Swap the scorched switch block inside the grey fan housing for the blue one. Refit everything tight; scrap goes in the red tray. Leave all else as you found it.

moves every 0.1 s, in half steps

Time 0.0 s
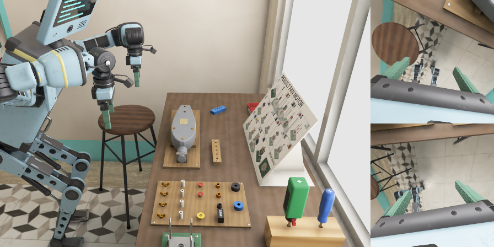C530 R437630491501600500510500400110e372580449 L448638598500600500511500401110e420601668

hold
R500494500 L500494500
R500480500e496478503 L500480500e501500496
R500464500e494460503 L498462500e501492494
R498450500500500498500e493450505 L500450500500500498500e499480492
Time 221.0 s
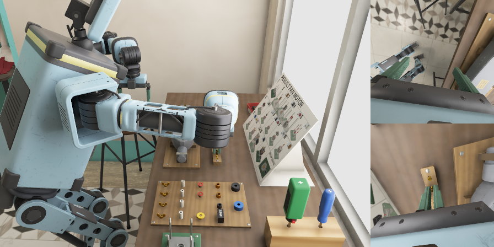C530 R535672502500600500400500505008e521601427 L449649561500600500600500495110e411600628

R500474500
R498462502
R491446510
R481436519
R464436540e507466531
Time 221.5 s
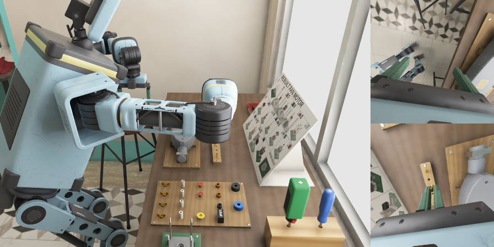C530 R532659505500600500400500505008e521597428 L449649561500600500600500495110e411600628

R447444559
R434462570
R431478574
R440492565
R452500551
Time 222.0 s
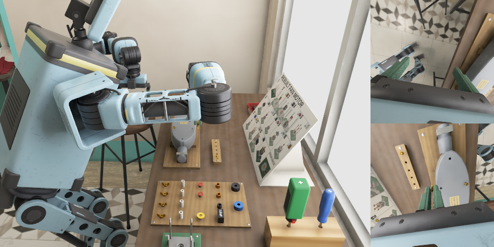C530 R516651522500600500400500505008e524592444 L449649561500600500600500495110e411600628

R465504536
R478506524
R490504512
hold
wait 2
R502506500
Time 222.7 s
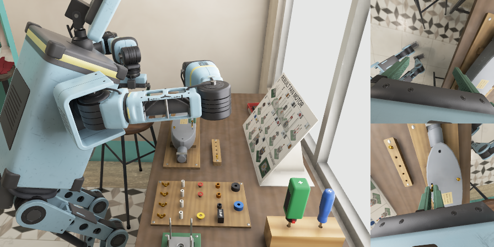C530 R511652527500600500400500505008e524593451 L449649561500600500600500495110e411600628

R502514500
R502516500
R500514500e500498500
R500518500
R500522500
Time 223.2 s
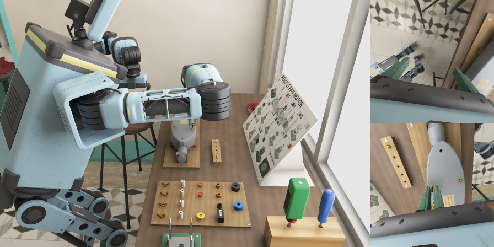C530 R512656527500600500400500505008e524594451 L449649561500600500600500495110e411600628

R500520500
R498514500
R498508500
hold
hold
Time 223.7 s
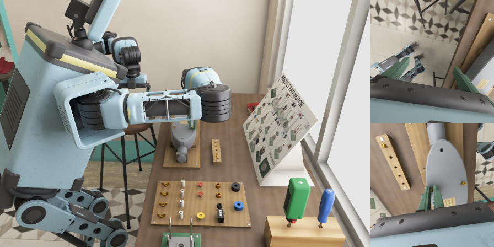C530 R511660527500600500400500505008e524595451 L449649561500600500600500495110e411600628

R502500500500500500512
hold
hold
hold
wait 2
R500488500
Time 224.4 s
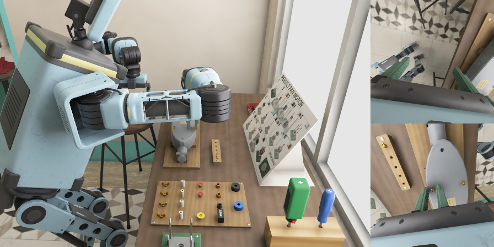C530 R512660527500600500400500505020e524595451 L449649561500600500600500495110e411600628

R502476498
R511468482
R526470461
R545484438
R558504420
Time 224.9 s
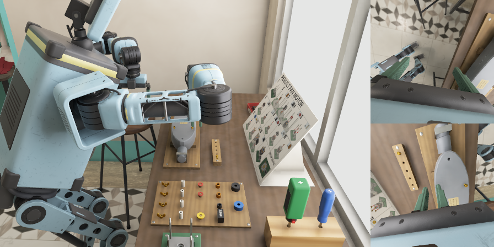C530 R517653519500600500400500505020e523593442 L449649561500600500600500495110e411600628

R562522411
R561532415e483512420
R554544424e483516434
R546552438e483518448
R532552458
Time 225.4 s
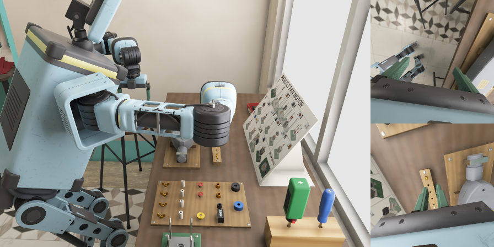C530 R532663498500600500400500505020e519598422 L448649561500600500600500495110e411600628

R518548477
R504544489
R502526498
R500516500
R500510500
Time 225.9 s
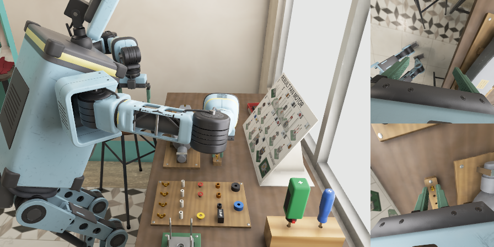C530 R535672495500600500400500505020e519601421 L449649561500600500600500495110e411599628

hold
hold
R500500502500500500480
hold
hold
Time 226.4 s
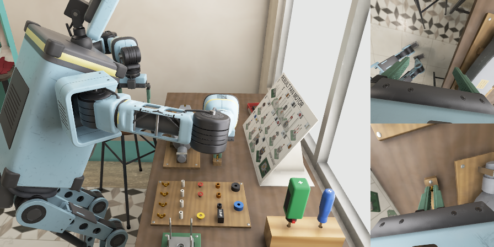C530 R535673495501600500400501505008e519601421 L449649561500600500600500495110e411599628

hold
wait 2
R500494500
R500486500
R500474500
R498462500
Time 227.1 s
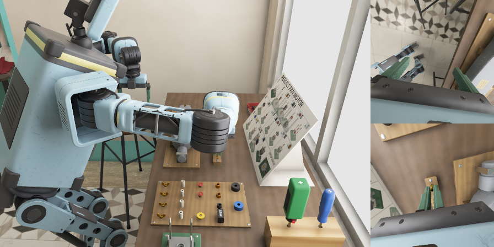C530 R535669495501600500400501505008e519600421 L449649561500600500600500495110e411599628

R492450503
R483442507
R466438514
R447440521
R432450527
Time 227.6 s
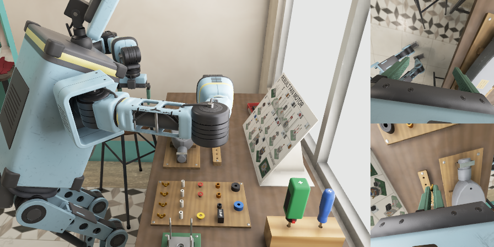C530 R526653498501600500400501505008e519595421 L449649561500600500600500495110e411599628

R424464531e508478525
R420480531e510480535
R420492531
R431504526
R447512521
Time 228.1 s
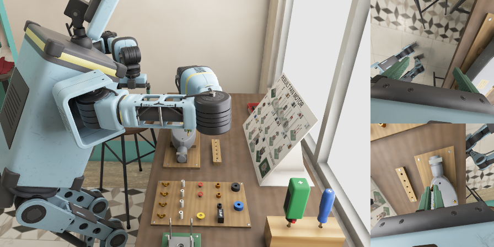C530 R506650506501600500400501505008e521592430 L449649561500600500600500495110e411599628

R464514514
R477512510
R489506506
hold
hold
hold
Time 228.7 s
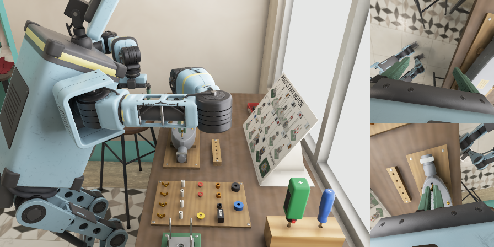C530 R501652508500600500400500505008e522593434 L449649561500600500600500495110e411599628

R502508500
R504514499
R504516499
R502516500
R500518500
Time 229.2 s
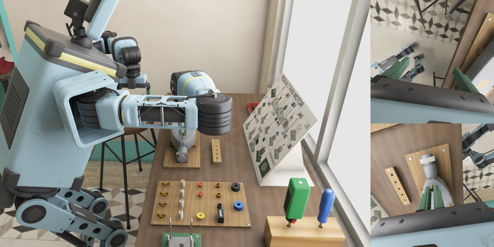C530 R502656508500600500400500505008e522595434 L449649561500600500600500495110e411599628

R498522500
R498520500
R498514500
hold
hold
hold
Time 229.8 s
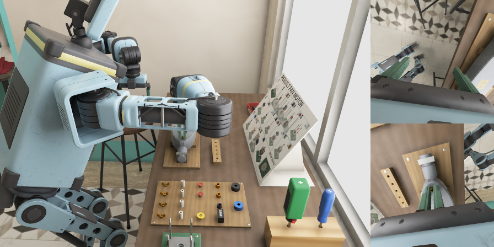C530 R501659508500600500400500505008e522597434 L449649561500600500600500495110e411599628

R502500500500500500512
hold
R500500500
hold
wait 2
R500488500 L504496501502504500465
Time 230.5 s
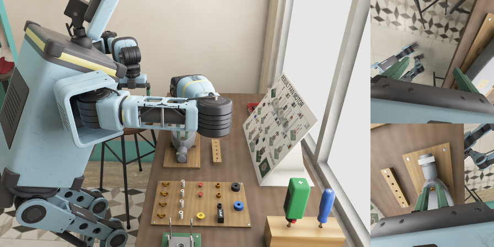C530 R502659508500600500400500505020e522597434 L449649561500600500600500495110e411599628

R502474498500500500540 L510494500506510499500
R507458493498500500540e497472494 L514490500510516498500
R516444485496500501540 L518488499512522500500
R534434470494500499534 L524484500516526497500
R549432455492500499500 L528482499517530495500
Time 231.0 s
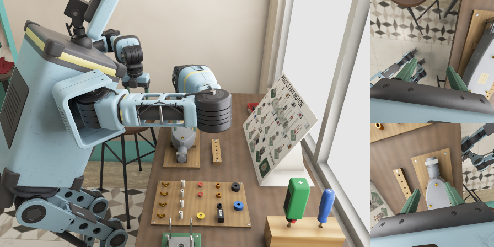C530 R505647504500600497400500505070e521590430 L453646561502600509598500479075e417596624

R562436443492500501500 L528480497519532495500
R569444438492500501500 L528482497517532495500e525458478
R572452431492500501500 L530482499517532493500e519444479
R571458429492500499500e477490449 L530480499517532491500
R571464425492500499500 L530480497516532489500
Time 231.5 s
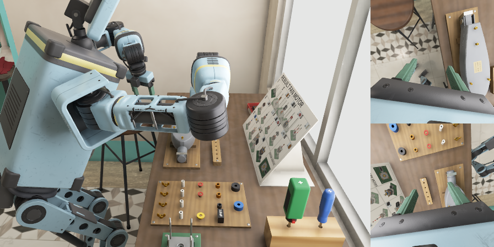C530 R523633487499600491400500505075e516587416 L461641561513596523587500451075e423585618

R571464424492500499500 L532478497514530490500
R568470420492500501500 L532482497514530490500
R566474418494500501500 L532482497514532488500
R563476417494500499500 L532480495512532486500
R563476413492500499500e481498471 L530480495512532486500
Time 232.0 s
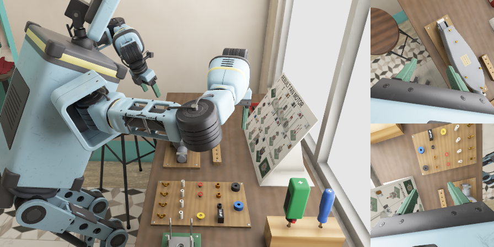C530 R542625465499599485400500505075e510588406 L469636560531590529569500428075e425581615

R560478411492500499500 L532480495512532486500
R558480409494500499500 L532480495512532484500
R553484406494500499500e482496477 L531480493510532484500
R551484404492500499500e482492479 L531478493508532485500
R547486403492500499500e485486484 L531480493507532483500
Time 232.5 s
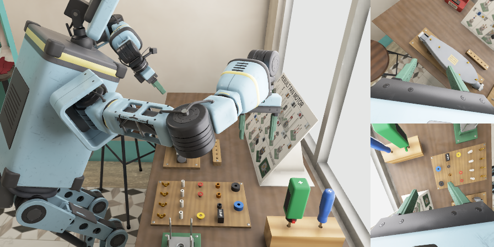C530 R557619440499598479400500505075e506587399 L478630558552582525544500410075e423578616

R545488403492500499500e485492484 L531480493507530483500e486510516
R542490400494500499500e488496486 L531478493505530483500e485514517
R540492398492498499500 L531478491505532481500
R538496398492498499500 L531480489503532481500
R534498401492500499500 L531478489503532481500
